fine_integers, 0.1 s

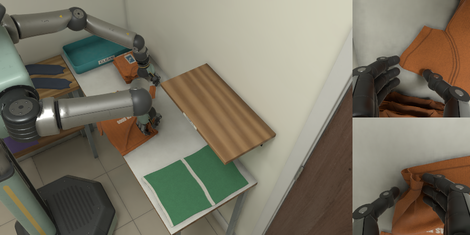R 557 -92 788, 18 0 -98, -98 0 -18, 40, tips 0 -30 145, 23 28 147, 0 28 146, -23 28 147. L 683 158 795, 13 0 -99, -99 -1 -13, 40, tips 0 30 145, 23 -28 146, 0 -28 147, -23 -28 147. Base. Camera 120 -1015 2130, 33 53 -78, 85 -52 1
55690,-9213,78842,-21275,21299,-1954,4004,0,-3003,14484,2303,2771,14690,0,2771,14633,-2303,2806,14681,68320,15766,79494,-21692,21387,-1516,4001,0,2975,14491,2303,-2834,14628,0,-2796,14656,-2303,-2757,14672,0,0,0

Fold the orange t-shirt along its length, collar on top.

56299,-9204,78867,-21197,21226,-2107,4030,0,-3049,14481,2303,2802,14706,0,2777,14626,-2303,2842,14688,68582,15800,79473,-21688,21368,-1607,3982,0,2938,14485,2303,-2768,14628,0,-2886,14627,-2303,-2784,14648,1,-2,1
